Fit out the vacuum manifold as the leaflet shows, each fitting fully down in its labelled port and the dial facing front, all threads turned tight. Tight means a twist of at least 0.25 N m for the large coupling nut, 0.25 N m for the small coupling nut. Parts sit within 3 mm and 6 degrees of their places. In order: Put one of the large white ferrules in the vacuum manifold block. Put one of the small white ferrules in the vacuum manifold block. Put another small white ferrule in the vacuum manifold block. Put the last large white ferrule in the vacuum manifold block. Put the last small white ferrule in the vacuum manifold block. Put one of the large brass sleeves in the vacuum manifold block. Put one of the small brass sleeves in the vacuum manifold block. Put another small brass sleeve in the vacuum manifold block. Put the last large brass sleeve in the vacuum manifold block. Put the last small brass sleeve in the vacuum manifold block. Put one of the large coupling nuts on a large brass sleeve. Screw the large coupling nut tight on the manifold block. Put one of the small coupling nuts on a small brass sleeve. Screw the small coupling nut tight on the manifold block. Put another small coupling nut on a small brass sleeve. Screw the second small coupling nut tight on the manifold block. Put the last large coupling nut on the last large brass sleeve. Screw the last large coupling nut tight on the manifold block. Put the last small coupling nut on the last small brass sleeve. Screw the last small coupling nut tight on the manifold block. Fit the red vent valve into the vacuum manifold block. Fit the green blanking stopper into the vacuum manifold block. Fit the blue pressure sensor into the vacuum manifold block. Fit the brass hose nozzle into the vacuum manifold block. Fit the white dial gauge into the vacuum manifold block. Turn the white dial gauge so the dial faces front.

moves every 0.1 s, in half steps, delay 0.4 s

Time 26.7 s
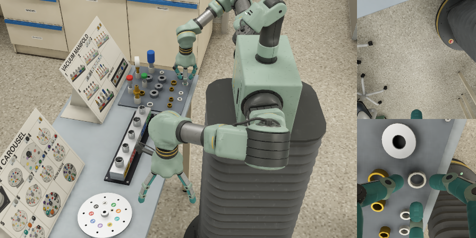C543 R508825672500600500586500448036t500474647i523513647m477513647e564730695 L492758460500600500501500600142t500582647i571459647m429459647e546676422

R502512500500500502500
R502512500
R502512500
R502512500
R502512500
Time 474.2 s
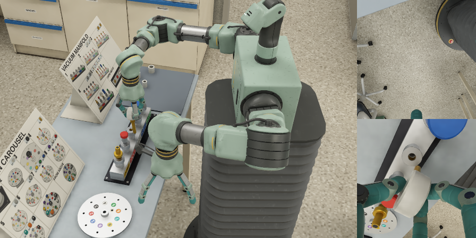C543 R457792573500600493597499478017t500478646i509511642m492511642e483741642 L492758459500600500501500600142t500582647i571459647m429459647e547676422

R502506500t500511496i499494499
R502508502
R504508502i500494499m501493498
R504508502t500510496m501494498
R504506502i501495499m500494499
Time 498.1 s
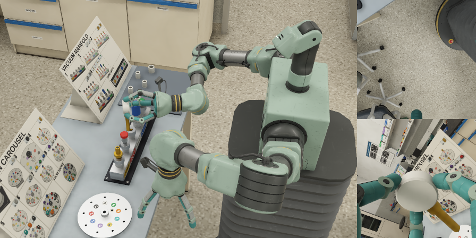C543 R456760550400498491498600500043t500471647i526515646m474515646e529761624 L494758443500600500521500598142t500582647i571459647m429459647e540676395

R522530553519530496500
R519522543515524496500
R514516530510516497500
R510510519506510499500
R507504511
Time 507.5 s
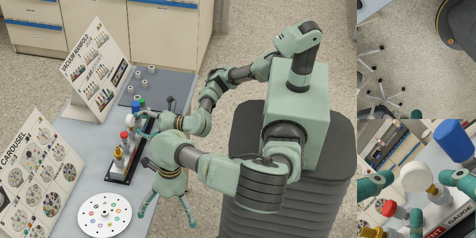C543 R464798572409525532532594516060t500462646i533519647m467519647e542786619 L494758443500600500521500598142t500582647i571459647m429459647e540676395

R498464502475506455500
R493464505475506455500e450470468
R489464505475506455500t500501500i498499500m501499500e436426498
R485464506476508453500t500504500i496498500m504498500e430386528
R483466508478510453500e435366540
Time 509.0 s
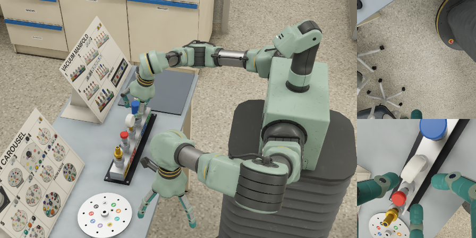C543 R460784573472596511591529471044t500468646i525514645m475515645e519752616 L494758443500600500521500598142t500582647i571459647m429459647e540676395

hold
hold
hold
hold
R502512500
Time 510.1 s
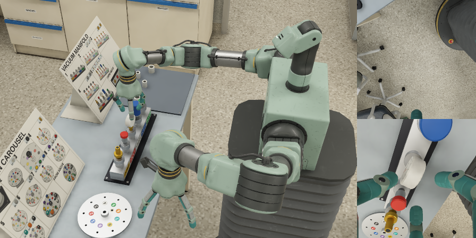C543 R455788574501600500593499464050t500466647i529517647m471516647e514749608 L494758443500600500521500598142t500582647i571459647m429459647e540676395

R504524500t500505500i496498500m504498500
R504520502t500513500i490494500m511494500
R504514502i490494500
Rt500506498i492495498m508496498
Rt500512494i484491492m516491492
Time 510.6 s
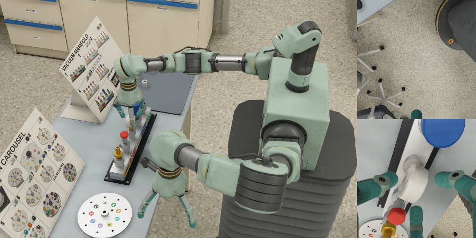C543 R455796574500600500593500464050t500466647i529517647m471516647e515755607 L494758443500600500521500598142t500582647i571459647m429459647e540676395

Rt500519491i478487487m521487487
Ri483488490m517488490
Rt500520490i490488493m510488493
Rt500518492i498489497m502488497
R504498500t500517493i500489498m500489498
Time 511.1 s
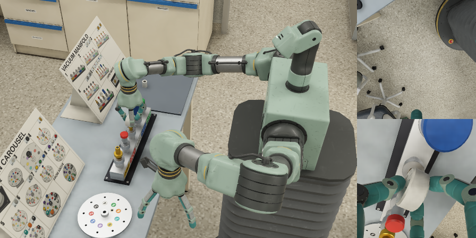C543 R455799574500600500593500464029t500476646i519512646m481512646e516757607 L494758443500600500521500598142t500582647i571459647m429459647e540676395

Rt500515494i494491496m506491496
R502498500500502500500t500514494i495493496m504493496
R502498502500510500500t500513495i497494497m503494497
R502496500500522500500t500512495i499494498m501494498
R502496500500540500500t500511496m500494499
R502496500500558500500i499494499
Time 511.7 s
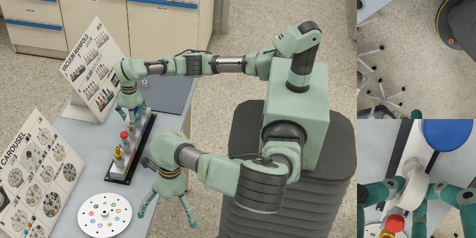C543 R455800574500600500593500464016t500477646i508509642m492509642e516757607 L494758443500600500521500598142t500582647i571459647m429459647e540676395

R500496500498578500500
R500496500498594500500e494484499
R498496498498604500500i500495499m500495499
R498498498500608500500t500510496i501495499m499495499
R498496500500610500500
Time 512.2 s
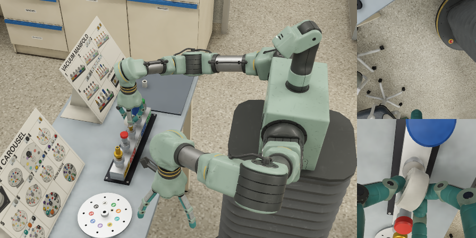C543 R455800574500600501585501448016t500477646i508510642m492510642e515756607 L494758443500600500521500598142t500582647i571459647m429459647e540676395

R498498500500610500500t500509497m498495500
R498496502500610502500i501496500
R498496502500610502500
R500498504500610502500e496486500
R500498504498610500500m499496499
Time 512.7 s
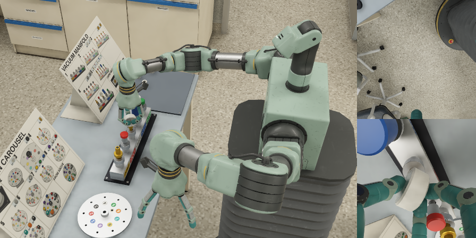C543 R454800574500600500526500403017t500477646i509510642m492510642e515752608 L494758443500600500521500598142t500582647i571459647m429459647e540676395

R500498504498610500500t500508497i502496500m498496500
R499498506500610500500i503496500m497497500
R499498506500610500500i503497500
R499498506500610500500t500507497
R501498506498610502500t500508497i502496500m499496500
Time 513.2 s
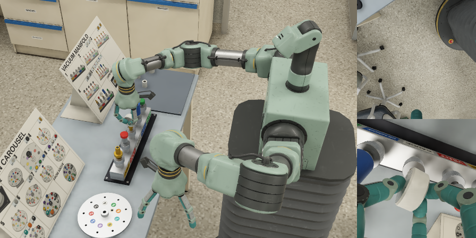C543 R453799574500600500460500408017t500477647i509510643m491510643e514748609 L494758443500600500521500598142t500582647i571459647m429459647e540676395

R501496506500608502500t500509497i499495499m501494499
R503498506500600502500t500510496i497494498m502494498
R503496504500588500500
R503496504498568500500i499495498
R501498504498550500500t500509496i500495499m501495499
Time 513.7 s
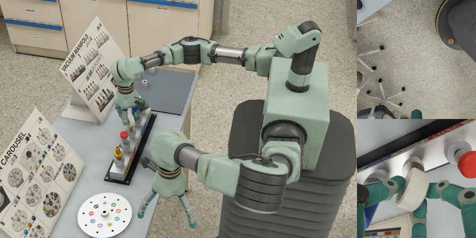C543 R452800575500600500405500467018t500477647i510511643m490511643e514744610 L494758443500600500521500598142t500582647i571459647m429459647e540676395

R502498502500530500500
Ri500496499m500495499
Ri499496499
R504496502500502502500i499495499m501495499
Rt500510496i498495498
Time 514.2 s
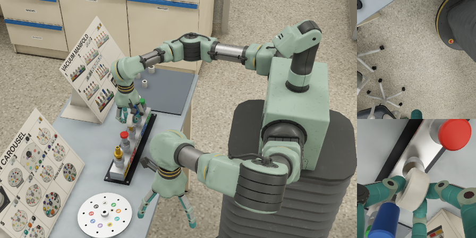C543 R452800575500600500402500519018t500477646i509510643m491510643e514740611 L494758443500600500521500598142t500582647i571459647m429459647e540676395

Rm502494498
hold
R504498500m501495498
R502500500
R502502500
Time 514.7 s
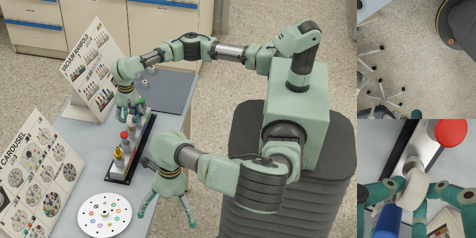C543 R452799575500600500403500523018t500477646i509510643m491511643e514740611 L494758443500600500521500598142t500582647i571459647m429459647e540676395

R502506500
R504508502i498495498m502494498
Rt500511496m503494498
Ri497494498m504494498
R502498502
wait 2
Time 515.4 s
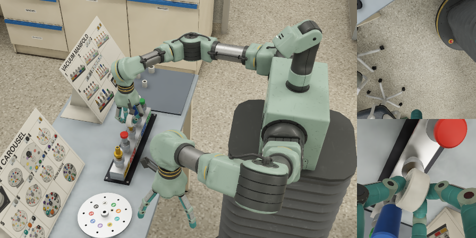C543 R452800575499600500403499523017t500477646i509511642m491510642e514740611 L494758443500600500521500598142t500582647i571459647m429459647e540676395

hold
hold
hold
Rt500506498i498497499m502496499
Rt500501500i500499500m500499500
Rt500499500i501501500m499501500
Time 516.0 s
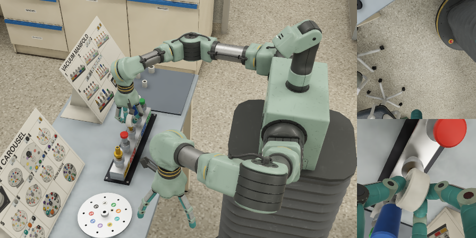C543 R452800575500600500403500523017t500477646i508511643m491511643e514740611 L494758443500600500521500598142t500582647i571459647m429459647e540675395

Rt500497500i503501500m497501500
Rt500497499i504502500m496502500
R504498500t500493499i510504501m490504501
Rt500492500i514504503m487504503
Rt500495501i513503503m487503503
Ri509502502m491502502
R504496502i505501501m494501501
Ri503500501
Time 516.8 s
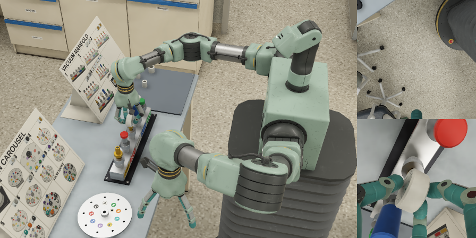C543 R452800575500600500403500523027t500472646i513513643m487513643e514740611 L494758443500600500521500598142t500582647i571459647m429459647e540676395

Ri502500501
R504488500
R504472500i501500500
R504448502t500493500i507504500m493504501
R505420505
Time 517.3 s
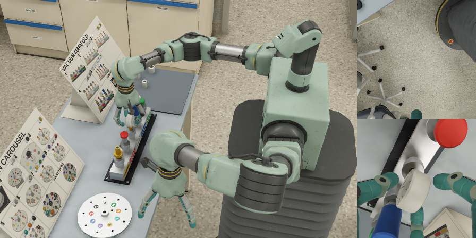C543 R452800575499600500403499523047t500467647i526516646m474516646e514740611 L494758443500600500521500598142t500582647i571459647m429459647e540676395

R511404511m494503500
R518398520
R528406536
R540420549
R552436567
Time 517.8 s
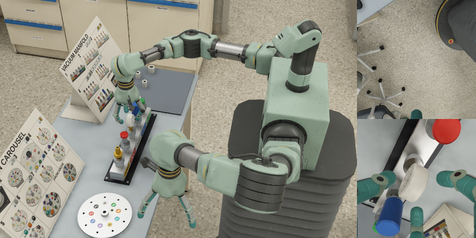C543 R452794575499600500403499523058t500462647i532519647m468519647e514736612 L494758443500600500521500598142t500582647i571459647m429459647e540676395

R566454583
R579468598498500498500
R587482609
R589492612e586510591
R586500607
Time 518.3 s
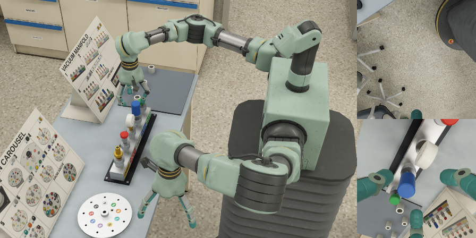C543 R457778581499600500403499523063t500460647i534520647m466520646e518724620 L494758443500600500521500598142t500582647i571459647m429459647e540676395

R575504594
R559510574
R540510549
R523506525
hold
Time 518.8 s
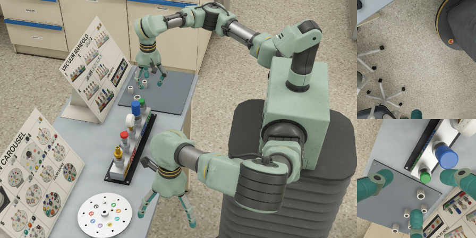C543 R473773602499600500403499523063t500460647i534520647m466520646e534723638 L494758443500600500521500598142t500582647i571459647m429459647e540675395

R506498503
hold
hold
hold
hold
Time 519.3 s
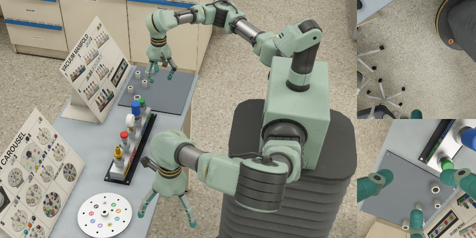C543 R481775612500600500403500523063t500460647i534520647m466520646e543725645 L494758444500600500521500598142t500582647i571459647m429459647e540675395

hold
hold
hold
hold
hold
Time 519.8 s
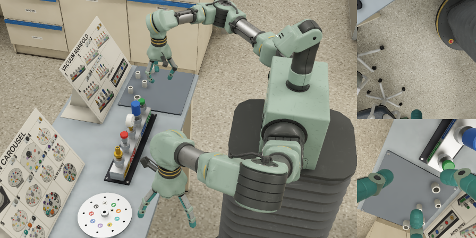C543 R481775612500600500403500523063t500460647i534520647m466520646e544725645 L494758443500600500521500598142t500582647i571459647m429459647e540675395

hold
hold
hold
hold
hold
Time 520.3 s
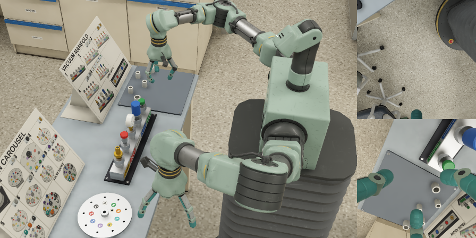C543 R481775612500600500403500523063t500460647i534520647m466520646e544725645 L494758443500600500521500598142t500582647i571459647m429459647e540675395

done
